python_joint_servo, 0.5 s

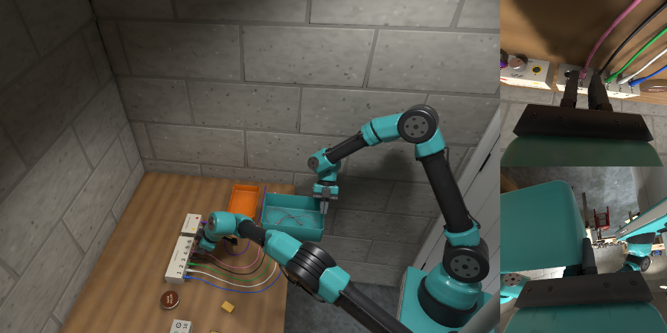R joints 8 30 106 20 59 -125, 509 -270 941, -17 62 -77, -96 -28 -1, 3. L joints -17 72 56 -53 43 65, 898 45 875, 47 14 -87, -29 96 0, 20. Camera 375 652 2021, 32 -66 -68, -91 -42 -2
right.servo_j([0.139, 0.516, 1.857, 0.348, 1.024, -2.181])
right.gripper.move(0.003)
left.servo_j([-0.289, 1.249, 0.972, -0.928, 0.757, 1.142])
left.gripper.move(0.020)

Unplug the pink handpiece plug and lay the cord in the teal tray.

right.servo_j([0.141, 0.514, 1.857, 0.353, 1.022, -2.190])
right.gripper.move(0.001)
left.servo_j([-0.269, 1.325, 0.870, -0.917, 0.751, 1.097])
